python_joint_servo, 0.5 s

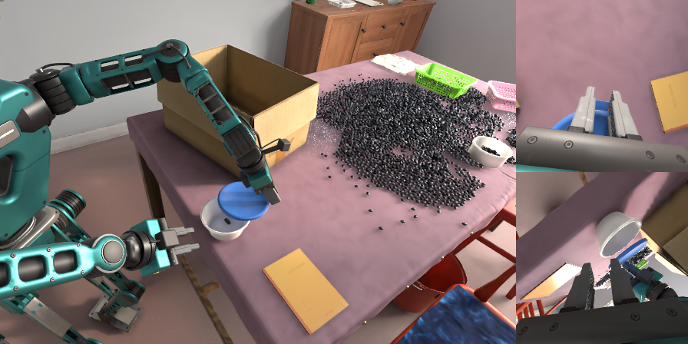R joints 117 19 -133 104 -115 1 -99, 488 58 124, 31 74 -60, -62 64 46, 26. L joints 107 37 -121 80 79 -62 -104, 620 286 96, 42 21 -88, 47 -88 1, 22. Torso joints 122. Camera 713 -289 688, -18 73 -66, 95 30 8
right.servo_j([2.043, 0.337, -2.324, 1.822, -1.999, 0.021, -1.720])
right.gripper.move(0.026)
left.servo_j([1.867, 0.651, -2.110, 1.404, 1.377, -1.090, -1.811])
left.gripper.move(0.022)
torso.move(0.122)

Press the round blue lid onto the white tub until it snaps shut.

right.servo_j([2.047, 0.337, -2.326, 1.824, -1.997, 0.020, -1.718])
left.servo_j([1.914, 0.619, -2.150, 1.536, 1.397, -1.220, -1.478])
left.gripper.move(0.014)
torso.move(0.121)
